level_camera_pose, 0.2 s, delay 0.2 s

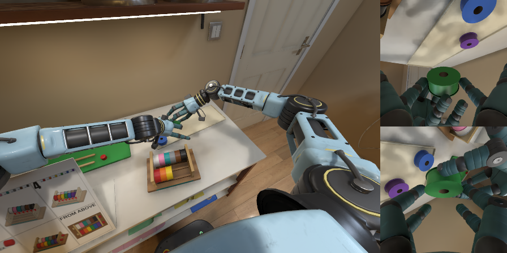R -76 421 444, -81 56 -18, -35 -71 -61, 54, tips 18 -35 131, 19 36 131, -19 29 131, -19 -29 131. L -84 443 405, 26 70 66, -90 -7 42, 112, tips 19 92 116, 19 -95 112, -19 -34 131, -19 35 131. Base. Camera 1362, 0 74 68, 100 0 0
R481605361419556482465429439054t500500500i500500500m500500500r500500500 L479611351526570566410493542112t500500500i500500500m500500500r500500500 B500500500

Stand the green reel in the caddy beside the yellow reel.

R481605361419556482465429439059t500497500i500504500m500504500r500496500 Lm500506499r500494499
